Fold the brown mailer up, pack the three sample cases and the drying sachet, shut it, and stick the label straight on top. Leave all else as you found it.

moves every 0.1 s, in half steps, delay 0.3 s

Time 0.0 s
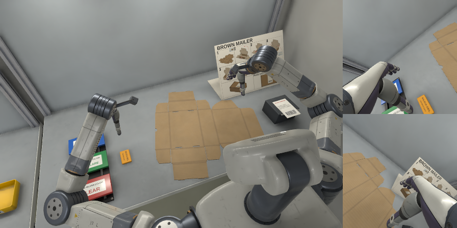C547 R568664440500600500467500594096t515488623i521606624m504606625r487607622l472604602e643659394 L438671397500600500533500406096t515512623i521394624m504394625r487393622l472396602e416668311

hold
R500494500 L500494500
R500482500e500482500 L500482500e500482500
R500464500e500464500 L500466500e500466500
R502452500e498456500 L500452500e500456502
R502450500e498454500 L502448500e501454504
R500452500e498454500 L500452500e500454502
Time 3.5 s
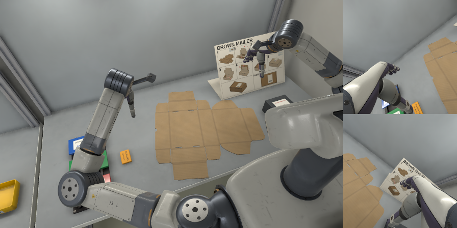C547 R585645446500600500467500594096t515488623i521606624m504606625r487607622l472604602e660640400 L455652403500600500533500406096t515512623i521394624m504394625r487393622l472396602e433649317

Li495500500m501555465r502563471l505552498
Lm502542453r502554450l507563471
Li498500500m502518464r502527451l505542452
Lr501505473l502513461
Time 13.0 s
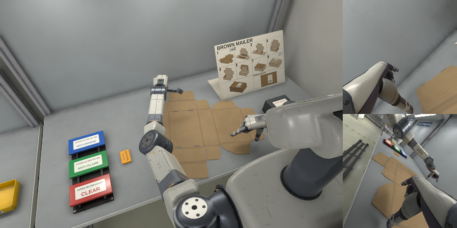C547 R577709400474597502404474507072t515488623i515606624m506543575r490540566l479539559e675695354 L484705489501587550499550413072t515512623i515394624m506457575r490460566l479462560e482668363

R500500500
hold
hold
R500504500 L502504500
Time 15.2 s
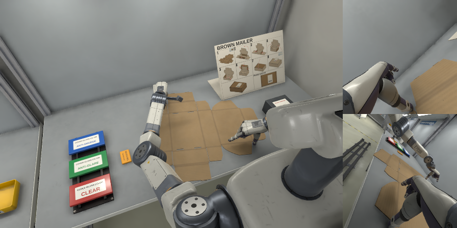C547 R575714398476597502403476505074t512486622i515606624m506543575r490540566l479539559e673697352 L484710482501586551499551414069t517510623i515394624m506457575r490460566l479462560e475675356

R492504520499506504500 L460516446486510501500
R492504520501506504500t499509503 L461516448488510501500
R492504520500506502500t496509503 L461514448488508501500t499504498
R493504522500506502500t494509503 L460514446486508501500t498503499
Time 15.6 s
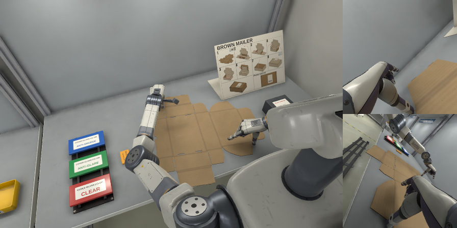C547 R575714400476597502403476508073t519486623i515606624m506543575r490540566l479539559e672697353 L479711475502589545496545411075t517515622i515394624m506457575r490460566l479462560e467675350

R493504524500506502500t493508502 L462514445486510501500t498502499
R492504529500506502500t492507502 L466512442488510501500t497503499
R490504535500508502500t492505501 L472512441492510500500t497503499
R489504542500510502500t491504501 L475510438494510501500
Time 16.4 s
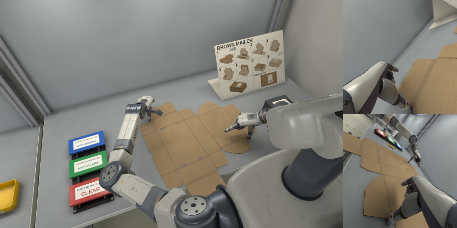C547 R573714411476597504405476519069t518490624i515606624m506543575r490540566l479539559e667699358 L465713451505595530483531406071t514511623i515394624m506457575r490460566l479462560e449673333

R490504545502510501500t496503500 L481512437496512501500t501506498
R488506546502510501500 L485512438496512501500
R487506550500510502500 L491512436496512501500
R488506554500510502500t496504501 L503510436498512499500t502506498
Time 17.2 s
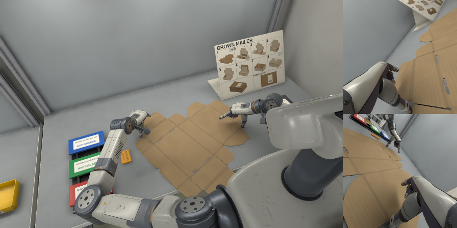C547 R569714429477597508409476534072t514487623i515606624m506543575r490540566l479539559e658701367 L460714425509597525467526409072t512512623i515394624m506457575r490460566l479462560e437670311

R487504559502510501500 L520508436500512498500t505503499
R483504551500510502500 L522508437500512498500t506503499e487476452
R478506544500508502500t498505502 L525510439500512498500t507503499e489478453
R472506539502508501500 L529508440500514498500
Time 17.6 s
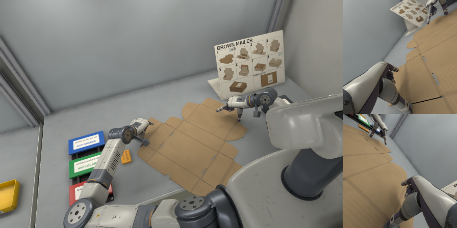C547 R567714441478597510412476540072t514487623i515606624m506543575r490540566l479539559e651700373 L463714412511596524459526412073t512514622i515394624m506457575r490460566l479462560e434668300

R471506536502508501500t499505502 L529508440500514498500t507502500
R469504536503508503500 L531508439500512498500
R469504536503508503500t500507502 L531508439500512498500t508502499
R469504536502508501500t501507502 L531510439499512496500
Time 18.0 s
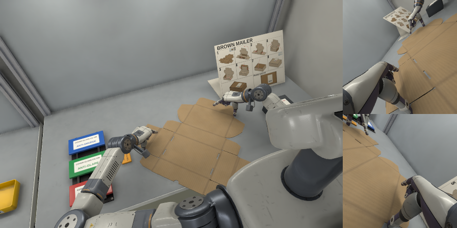C547 R563714451479597512415476546073t513486622i515606624m506543575r490540566l479539559e645699378 L468714399513597523451526417073t513514622i515394624m506457575r490460566l479462560e431664290

R467504535500508500500 L529510442499512496500t509502499
R459504536500508502500t501507502 L525508449500512498500
R451504536502510501500t501506502 L521508458500510498500t505503499
R445504538502510501500 L517508461499510496500t504503499
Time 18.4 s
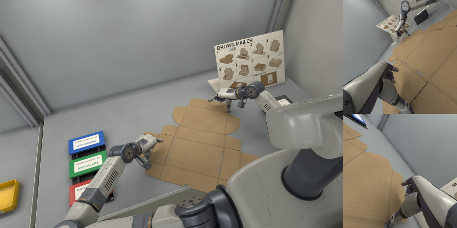C547 R557714459479597513418475551072t514487622i515606624m506543575r490540566l479539559e637698382 L474714387514597522443526422073t514514622i515394624m506457575r490460566l479462560e430659282

R443502538502510501500 L518508463499510496500t502503498
R447502537502510501500 L515508470500508498500t501503498
R448504539502512501500 L517506475500506498500t505504498
R455502544503512505500t500506502 L518506488
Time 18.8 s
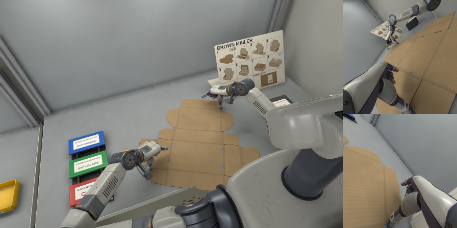C547 R547714467480597515421475557072t514487622i515606624m506543575r490540566l479539559e627696387 L479714378516597520436526427073t513514622i515394624m506457575r490460566l479462560e430655276

R460500547506512509500t500507502 L518506500
R466498549511512512500t500507501 L522504507
R471498552513512513500t499507501 L526504512t502498501
R479500550516514515500t498508501 L529504518499498496500t505496502
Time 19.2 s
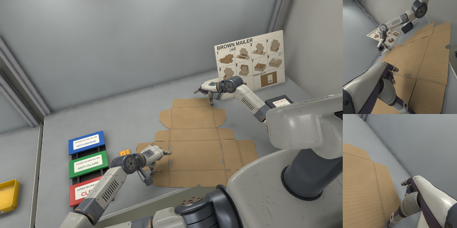C547 R537714475480597517426474562072t514488623i515606624m506543575r490540566l479539559e615692391 L482714373517597520433526430076t512517620i515394624m506457575r490460566l479462560e430654274

R481500552516514515500 L534502521500496498500t503494503
R482500554515512513500t500503501 L539502524t500492503
R480502556513508511500t500501501 L541504527501498498500t503493503
R479502558511508510500t501500501 L546502530501496498500t503492503e505528538
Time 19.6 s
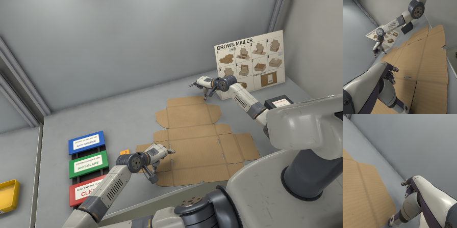C547 R531712486474593527435463566068t513491623i515606624m506543575r490540566l479539559e607689393 L487715375517597519433526430082t513523617i515394624m506457575r490460566l479462560e430657277

R480502556508506508500 L544498529t502491504
R489486540505504505500t501501500 L528482516t499490504
R499464521 L508462500t502492503
R504444509t502498500 L498446492t501496502
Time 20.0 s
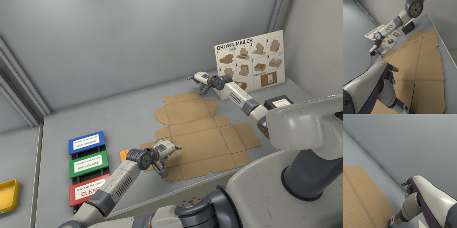C547 R527710498470588536443453567069t512490623i515606624m506543575r490540566l479539559e599681396 L495714380517597519435526428081t515521618i515394624m506457575r490460566l479462560e431663284

R505442503t502497500 L498446492500502500500t496499502
R500468500t502497500 L500468498t498500502
R499490502 Lt499500501
Rt500499500
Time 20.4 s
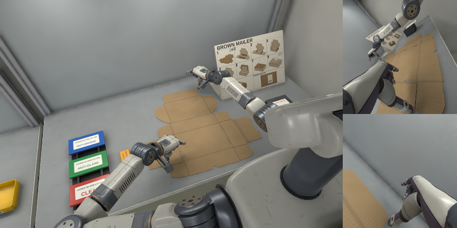C547 R525705503469587538445451567068t513491623i515606624m506543575r490540566l479539559e596674399 L498709382517597519436526428072t517512621i515394624m506457575r490460566l479462560e431662286

R500500500 L500500500
hold
R500492500e500492498 L500490500e500488498
R500476500e500476498 L500474500e500472498
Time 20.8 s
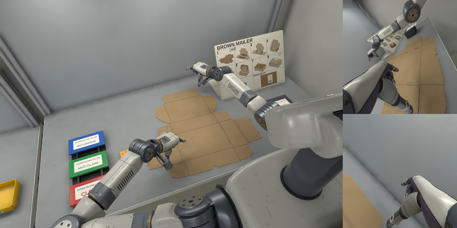C547 R525699504469587538445450567071t515488623i515606624m506543575r490540566l479539559e597674400 L498703381518597519435526429071t515512623i515394624m506457575r490460566l479462560e430660286

R500458500e500462500 L500458500e500460498
R501450498e502460500 L500452500e500458500
R500452500e502460500 L500454500e500458500
R500460500e500462500 L500460500e500462498
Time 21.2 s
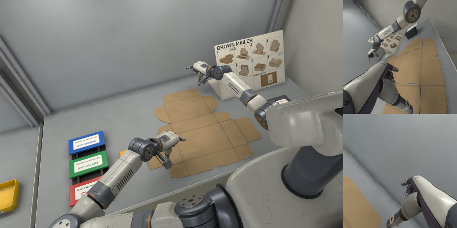C547 R525697504469587539445450567072t515488623i515606624m506543575r490540566l479539559e597671400 L498700381518597519435526429071t515512623i515394624m506457575r490460566l479462560e430658286

R500470500e500464498 L500470500e501464498
R500484500e500472498 L500484500e502474500
hold
hold
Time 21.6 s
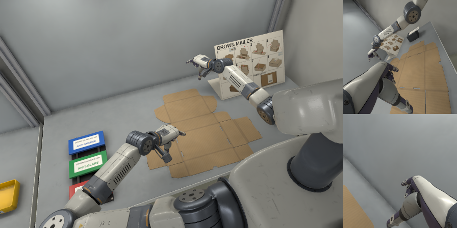C547 R526687504469587539445450567072t515488623i515606624m506543575r490540566l479539559e597662400 L498691381518597519435526429071t515512623i515394624m506457575r490460566l479462560e430649286

hold
hold
R504504466498500499500t500506501i500497501 L505510511499510506500
R509512432495500497500t500516501i499489502 L508522525496520511500
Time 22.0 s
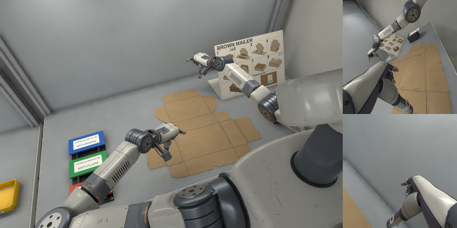C547 R526685504469587539445450567072t515488623i515606624m506543575r490540566l479539559e597659399 L498688381518597519435526429071t515512623i515394624m506457575r490460566l479462560e430645286

R515520414495502495500t500515499i499489501 L512530532493526516500
R515518408493502496500t500513495i500487498e559568463 L513532536494530518500
R515520400492502494500t500511488i500489492e574550472 L513532536494532518500
R514520396492500494500t501511484i501487483e563542471 L513532536494532518500
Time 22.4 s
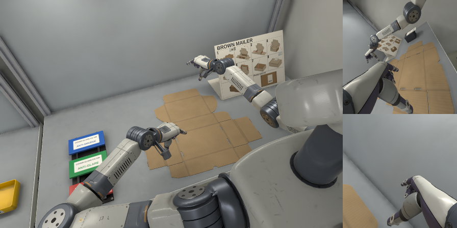C547 R526686496470588537444452568063t515494624i515601625m506543575r490540566l479539559e601667396 L499691383515597517429523433071t515512623i515394624m506457575r490460566l479462560e431648291

R514522396490500494500t500505491i501489485e537550456 L514534534494530518500
R513522398490500494500t500505493i500497492e525552449 L512536534494530518500
R513520400490500494500t499500499i499501500 L509544531494528518500
R513520400492500494500t500506498i500496500m500500498r500501499 L510554526495522515500
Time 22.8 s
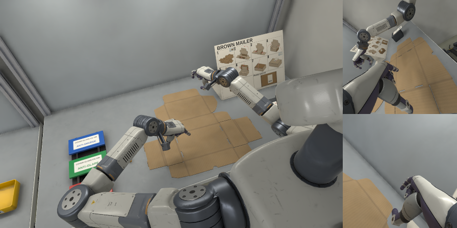C547 R530690475474591534444457571036t516512613i515583617m506543575r490540566l479539559e614680388 L501698391505599510413509451071t515512623i515394624m506457575r490460566l479462560e435655307

R515520400492500494500t500501499i500498498m500500499 L508560515498512509500
R515520398490502494500t501506499i501494498m500500498r500500499l500501499 L503560505
R513520398490502494500t501513496i502488494m500500497r500500497l500500498 L498552500
R513520398492500494500t500499500i500501500m500500501r500500501l500500501 L498540499
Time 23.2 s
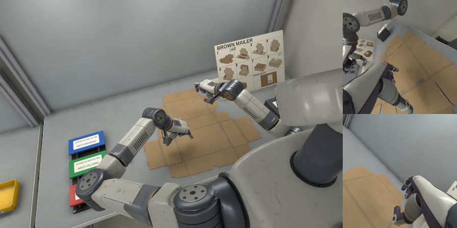C547 R532695453478593528442464573030t515516608i516578610m506543574r490540566l479539559e619690377 L503708397494600506405496470071t515512623i515394624m506457575r490460566l479462560e442659320

R513520400492500492500t500495500r500500501l500500501 L498526499
R514524404490500492500 L500524500
R513524407490502494500
R512524405492502494500 L500522500i500502501
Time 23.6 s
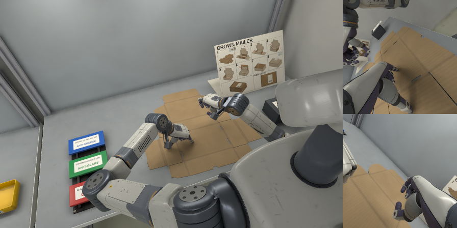C547 R535699431482596523442471576015t516526605i517568605m506543572r490540564l479539558e624697366 L504717398495600507404497471072t515512623i515393623m506457575r490460566l479462560e444662320

R512522405492500494500
R515522406490500494500 Li500502501
R515522406490500494500e515512449 L500522500496500507500
R512522405490500494500e512510448
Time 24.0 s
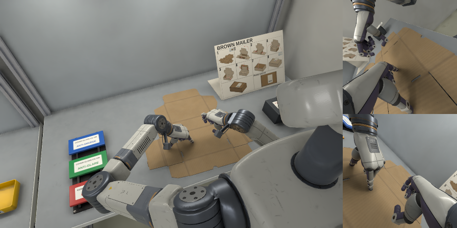C547 R538703409487597518441477578027t516518606i516576608m506543574r490540566l478539559e627702354 L504717398496600507404499472073t515513623i515393623m506457575r490460566l479462560e444663320

R512522405490502492500e511510442 Li501502501
R512524411492502494500e511508442
R510542430495500495500e523504449
R506558457495500497500e530498462
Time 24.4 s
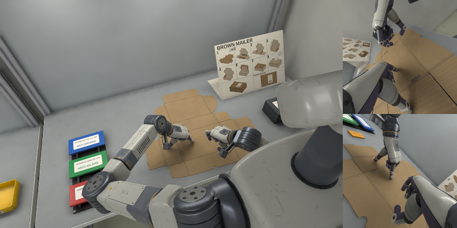C547 R542708387491599512441485579027t516518606i516576608m506543574r490540566l478539559e630705342 L504717398497600508404499472073t515513623i515394623m506457575r490460566l479462560e444663320

R502556483 Li502503501
R500542500
R496524511 Lt499498501
R496508517
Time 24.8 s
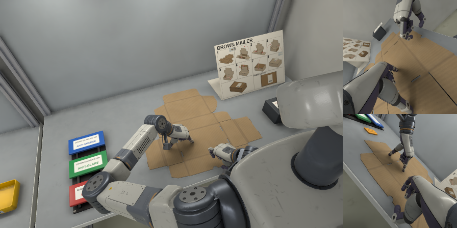C547 R544716371494599508441490580027t516517606i516576608m506543574r490540566l478539559e635706331 L504717398497600508404499472073t515513623i515394623m506457575r490460566l479462560e444663320

R495508524
R494508526
R494508526
R494508526 Li502504502
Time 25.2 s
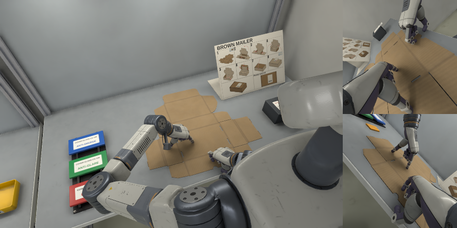C547 R544721371494600508441490580028t517517607i516576608m506543574r490540566l478539559e636706330 L504717398497600508404499472073t515513623i515394623m506457575r490460566l479462560e444663320

Rt499501500 Lt500498501
R499506513
R499502513507500504500
R499498513515500511500t497502499
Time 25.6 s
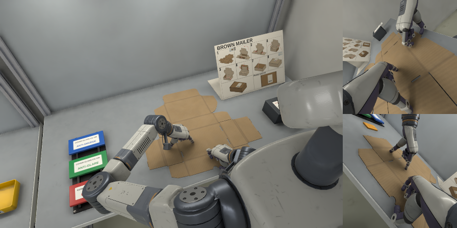C547 R542721374494600507441491580028t517517607i516576608m506543574r490540566l478539559e634706333 L504717398497600508404499472072t515513623i515394623m506457575r490460566l479462560e444663320

R498492511520500514500t497503499
R498488511520500514500 Lt500497501i503504502
R499482513520500514500t496505498
R499478513518500514500
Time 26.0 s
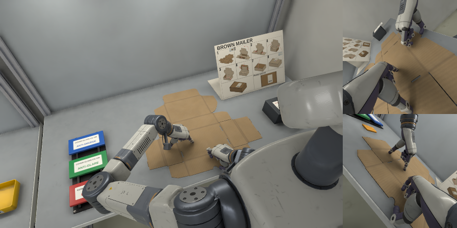C547 R542720375491599512442485580030t518515607i516576608m506543574r490540566l478539559e637706331 L504717398496600508404499472072t515513623i515394624m506457575r490460566l479462560e444663320

R496470517515500511500
R492460527510500508500t497506497
R487450540500500502500e471506542 Li504505502
R485454549492500494500t500500499 Li505506502
